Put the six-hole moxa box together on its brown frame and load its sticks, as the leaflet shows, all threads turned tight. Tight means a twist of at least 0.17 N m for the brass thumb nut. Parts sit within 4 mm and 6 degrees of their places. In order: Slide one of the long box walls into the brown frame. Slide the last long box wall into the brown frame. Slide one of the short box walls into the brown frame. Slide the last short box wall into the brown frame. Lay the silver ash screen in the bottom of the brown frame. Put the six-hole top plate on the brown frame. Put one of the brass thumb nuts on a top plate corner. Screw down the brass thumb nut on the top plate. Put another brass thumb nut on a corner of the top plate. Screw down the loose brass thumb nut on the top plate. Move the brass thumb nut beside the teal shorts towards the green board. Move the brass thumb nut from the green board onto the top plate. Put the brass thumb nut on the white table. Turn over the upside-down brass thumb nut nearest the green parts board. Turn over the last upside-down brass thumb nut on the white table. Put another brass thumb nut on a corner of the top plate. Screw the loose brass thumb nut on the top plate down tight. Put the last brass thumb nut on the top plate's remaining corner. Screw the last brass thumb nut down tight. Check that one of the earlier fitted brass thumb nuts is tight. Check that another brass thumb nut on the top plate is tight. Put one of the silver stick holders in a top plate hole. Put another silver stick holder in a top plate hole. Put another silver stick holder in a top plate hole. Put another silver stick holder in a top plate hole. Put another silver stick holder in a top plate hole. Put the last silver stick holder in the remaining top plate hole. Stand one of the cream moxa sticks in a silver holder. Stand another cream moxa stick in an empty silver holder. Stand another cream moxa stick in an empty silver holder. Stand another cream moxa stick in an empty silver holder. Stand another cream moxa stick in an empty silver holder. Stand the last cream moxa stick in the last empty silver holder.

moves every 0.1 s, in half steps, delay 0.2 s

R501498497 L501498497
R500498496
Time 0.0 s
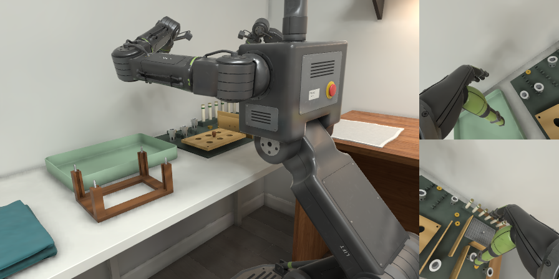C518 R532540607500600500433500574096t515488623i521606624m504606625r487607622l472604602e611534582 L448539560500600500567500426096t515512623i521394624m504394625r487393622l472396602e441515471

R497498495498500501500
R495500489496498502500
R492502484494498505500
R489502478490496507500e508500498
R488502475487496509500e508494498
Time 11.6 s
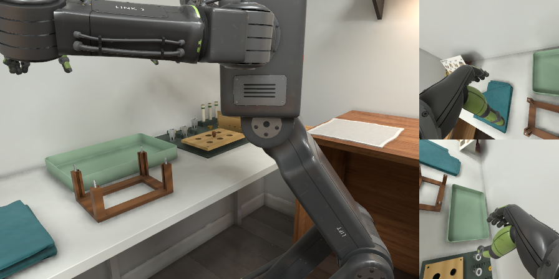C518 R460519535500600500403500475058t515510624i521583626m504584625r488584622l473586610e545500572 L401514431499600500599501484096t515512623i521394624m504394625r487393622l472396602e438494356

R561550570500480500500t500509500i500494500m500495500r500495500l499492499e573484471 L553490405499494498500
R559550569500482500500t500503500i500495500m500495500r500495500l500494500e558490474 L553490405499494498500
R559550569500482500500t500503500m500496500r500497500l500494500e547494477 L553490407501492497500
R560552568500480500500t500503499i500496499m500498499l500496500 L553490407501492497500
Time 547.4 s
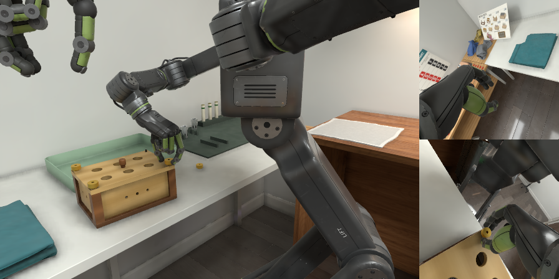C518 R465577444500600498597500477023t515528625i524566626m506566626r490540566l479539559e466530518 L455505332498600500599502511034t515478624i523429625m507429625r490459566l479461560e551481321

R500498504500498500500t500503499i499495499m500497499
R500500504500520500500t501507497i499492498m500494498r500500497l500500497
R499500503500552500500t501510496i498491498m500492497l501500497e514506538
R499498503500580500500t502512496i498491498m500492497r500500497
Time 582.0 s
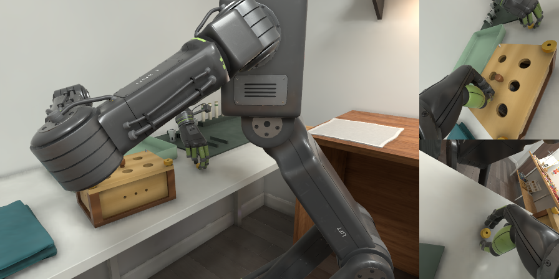C518 R483604498499600499547500412036t515521624i524572625m506572626r490540566l478539559e520531565 L426579437500600502505502400000t512457623i518450625m504452624r490457556l478459551e453534343

Rt500505500i500495500m500495500
hold
Rt500505500i500495500m500494500
Rt500505500i500495500m500495500
Ri500495500m500495500
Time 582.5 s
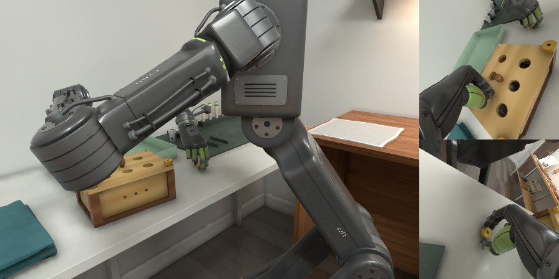C518 R483605498499600499547500412029t515524624i524568625m506568625r490540566l478539559e520531565 L426579437499600502505502400000t512457623i518450625m504452624r490457556l478459551e453534343

Rt500505500i500495500m500495500
Rt500505500i500495500m500495500
Rt500502500i500499500m500499500
Rt500509497i499497498m500497498r500500499
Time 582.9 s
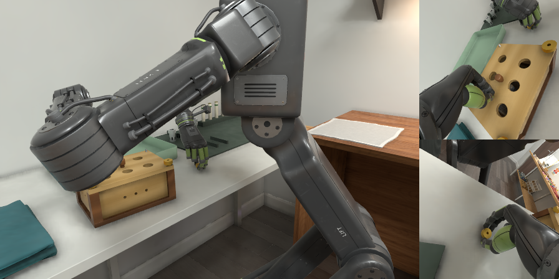C518 R483605498499600500547500412021t515527625i524563626m506563626r490540566l478539559e520531565 L426579437500600502505502400000t512457623i518450625m504452624r490457556l478459551e453534343

Rt501516495i499494498m500494497r500500497l501500497
Rt502520493i498491497m500492496
Rt501518494r500500497
Rt501518495i498490497m499491496r500500497l501501498
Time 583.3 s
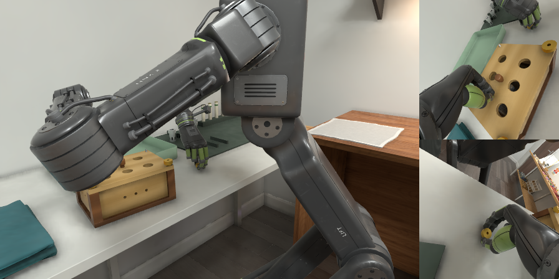C518 R483605498499600500547500412018t515529624i524562625m506561625r490540565l479539558e520531565 L426579437500600502505502400000t512457623i518450625m504452624r490457556l478459551e453534343

Rl501501498
Rr500500497l500500498
Rr500500497l500500498
hold
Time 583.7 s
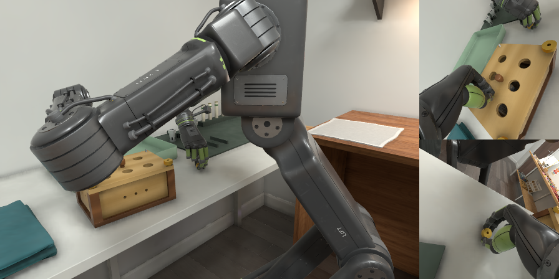C518 R483605498499600499547500412017t516529624i523562625m506561625r490540561l479540555e520531565 L426579437500600502505502400000t512457623i518450625m504452624r490457556l478459551e453534343

R499490498r500501497l500501498
R498470496
R486452489500496500500
R464442477500490500500r499501499l500501499
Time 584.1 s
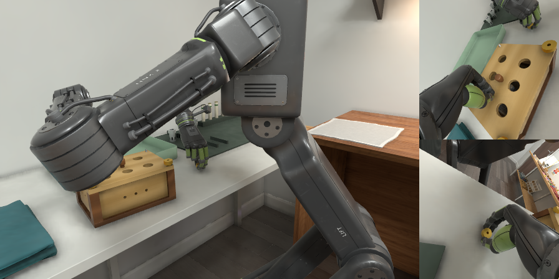C518 R483604498499600500547500412017t516529624i523562625m506561625r490540558l479540553e520531565 L426579437500600502505502400000t512457623i518450625m504452624r490457556l478459551e453534343

R447438466500484500500
R439442458500482500500
R436444456500482500500i499490497r500502499e414498466
R433446455500482500500
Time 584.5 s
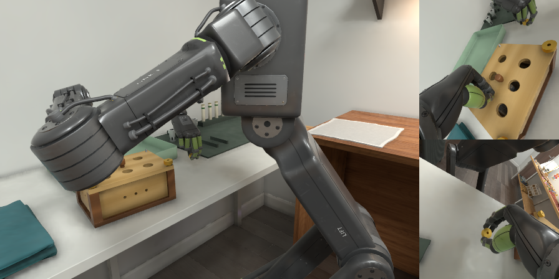C518 R477593493499600499553500415017t516529624i523562625m506561625r490542556l478541551e513530563 L426579437499600502505502400000t512457623i518450625m504452624r490457556l478459551e453534343

R433448455500480500500
R431450456500480500500
R431456454500480500500
R430462452501480502500
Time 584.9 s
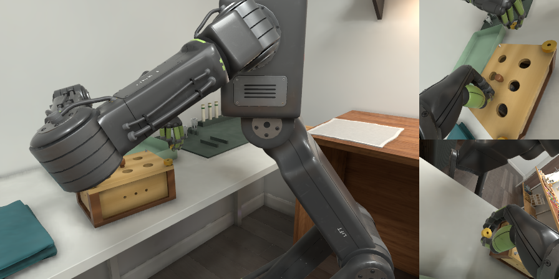C518 R462581483499600499565500424017t516529624i524561625m506561625r490543556l478542551e494530554 L426579437500600502505502400000t512457623i518450625m504452624r490457556l478459551e453534343

R439476457501482502500
R456498470500486500500
R476508483500492500500
hold
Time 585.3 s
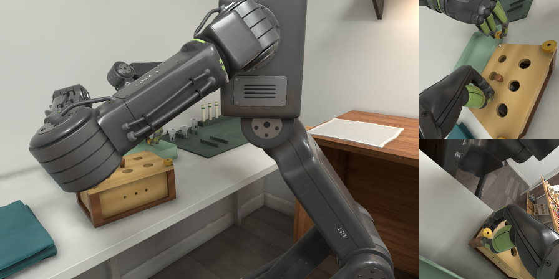C518 R447573473499600499575500434017t516529624i524561625m506561625r490543556l478542551e478527541 L426579437500600502505502400000t512457623i518450625m504452624r490457556l478459551e453534343

R500500500
hold
hold
hold
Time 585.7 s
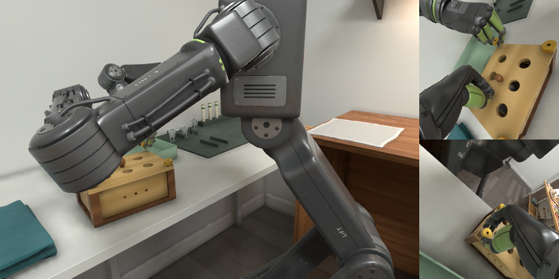C518 R444574471500600499578500437017t516529624i524561625m506561625r490543556l478542551e475528536 L426579437500600502505502400000t512457623i518450625m504452624r490457556l478459551e453534343

R503500501
R504504498t500518495m500492497
R504506498
R502508499
R501508502
R501508502
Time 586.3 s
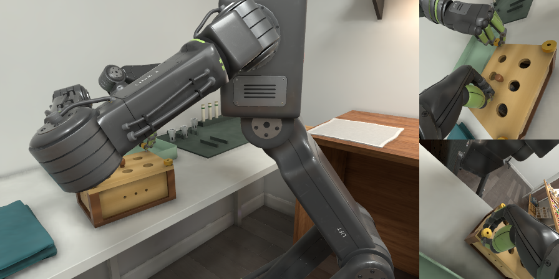C518 R444575471499600499578500437017t515530624i524561625m506561625r490543556l478542551e475528536 L426579437500600502505502400000t512457623i518450625m504452624r490457556l478459551e453534343

R503506501
R502506499
hold
R499500498
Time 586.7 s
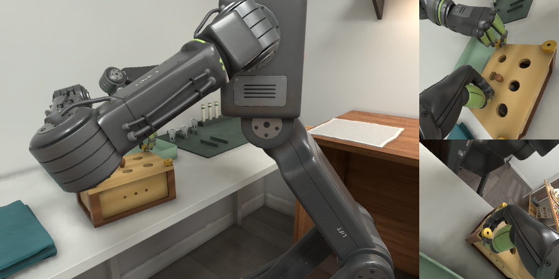C518 R445577471499600499578500437017t515530624i524561625m506561625r490543556l478542551e475529536 L426579437500600502505502400000t512457623i518450625m504452624r490457556l478459551e453534343

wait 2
R499500498500528500500e514498520
R499500498500558500500
R499500498499576503500
R497500499499586503500
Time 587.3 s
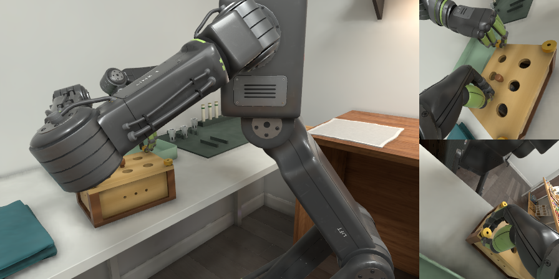C518 R444578471500600499572500431017t515530624i524562625m506561625r490543556l478542551e476529538 L426579437500600502505502400000t512457623i518450625m504452624r490457556l478459551e453534343

R498500501500592500500
R498500501500594500500t501517495e556496551
R497500499499592503500
R498500501499590503500
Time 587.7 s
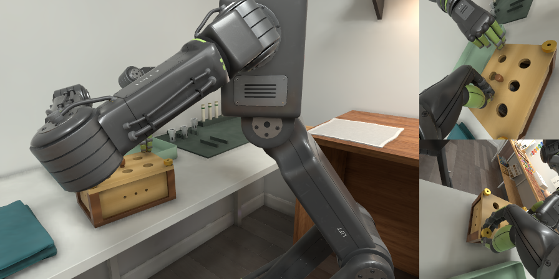C518 R444577471500600500518500402017t515530624i524561625m506561625r490543556l478542551e487531549 L426579437499600502505502400000t512457623i518450625m504452624r490457556l478459551e453534343

R500500500498590501500e545528514
R500502500500592500500
R498502501500594500500
R498500501501594502500
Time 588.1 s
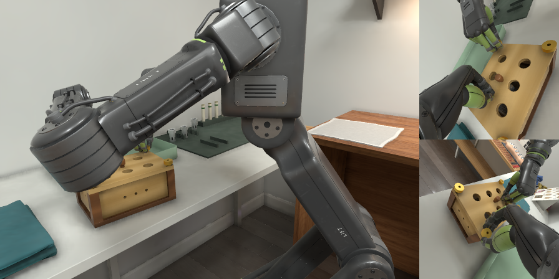C518 R444577471499600499453499412017t515529625i524561625m506561625r490543556l478542551e498532556 L426579437500600502505502400000t512457623i518450625m504452624r490457556l478459551e453534343

R498500501501586502500
R498500501501572502500
R498500501501544502500
Rm500494498
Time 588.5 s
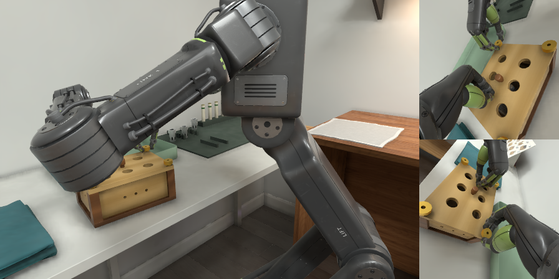C518 R444577472500600498408499460017t515529625i524561625m506561625r490543556l478542551e499542551 L426579437499600502505502400000t512457623i518450625m504452624r490457556l478459551e453534343

R498498501500504500500
hold
R498500501500500500500t502514496i498493498m500494498
R500500500501494502500t501505499i499497499m500498499
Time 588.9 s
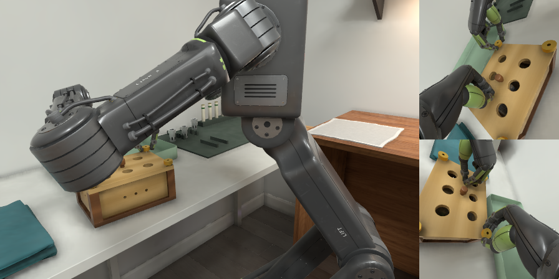C518 R444577472499600498402499478017t514529625i524561625m506561625r490543556l478542551e498545548 L426579437499600502505502400000t512457623i518450625m504452624r490457556l478459551e453534343

R502498499501484502500t500499500i500501500m500501500
R502498499500460500500t500497500i500503500m500503500
R503498501499436498500t500496500i500505500m500505500
R503498501500420500500t500494500i500508500m500508500r500499502l500499501
